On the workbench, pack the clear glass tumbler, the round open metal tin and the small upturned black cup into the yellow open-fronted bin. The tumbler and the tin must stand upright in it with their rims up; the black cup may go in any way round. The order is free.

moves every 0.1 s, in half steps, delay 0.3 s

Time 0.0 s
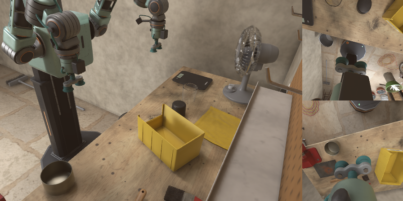C534 R442589401501600500552499585040e396515463 L508591495500600501448500414040e461519557

hold
R519510508500502500500
R549524520500506500500
R572536528500510500500
R583540532500512500500
R585542533500512500500
R584542534500510500500
R584542534498512499500
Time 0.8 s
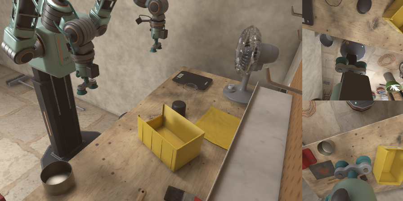C534 R454595406500600500556499583040e401518462 L508591495500600501448501414040e461519557

R584542534498512499500
R584542534501512498500
R584542534501510498500
R584542534498510499500
R584542534498512499500
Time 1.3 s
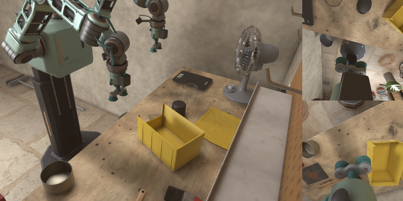C534 R477607415499600500565500576040e413528459 L508591495500600501448501414040e461519557

R584542534499512497500
R587544534499512497500
R582542533501510498500
R575538530500510500500
R553526520498508499500
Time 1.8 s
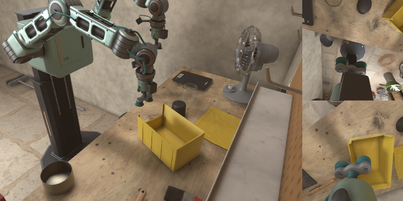C534 R500618424500600500573500568040e426544456 L508591495500600501448501414040e461519557

R522512510
hold
hold
hold
hold
